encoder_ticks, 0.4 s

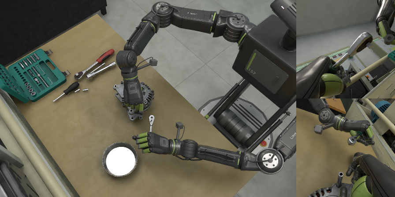R joints 89 58 -84 82 115 -67 -35, 530 -268 886, -9 7 -99, 54 84 1, 14, tips 17 26 106, 17 68 108, 6 43 74, -10 40 66, -22 39 59. L joints 70 8 -91 64 105 33 -36, 665 -146 913, 74 -58 -34, -21 28 -94, 0, tips 26 -67 106, 21 -44 62, 5 -40 64, -10 -36 59, -18 -33 50. Torso joints 297. Camera 855 181 1968, -30 -37 -88, -76 65 -1
3063,2707,1090,2985,3353,1289,1650,14,17,26,106,17,68,108,6,43,74,-10,40,66,-22,39,59,2850,2135,1013,2775,3238,2426,1635,0,26,-67,106,21,-44,62,5,-40,64,-10,-36,59,-18,-33,50,297

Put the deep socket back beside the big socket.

3050,2692,1093,2937,3409,1252,1743,15,17,26,107,17,68,108,6,43,74,-10,40,66,-22,39,59,2850,2135,1014,2777,3241,2424,1632,0,27,-84,91,20,-40,61,5,-40,63,-12,-38,57,-16,-36,49,297
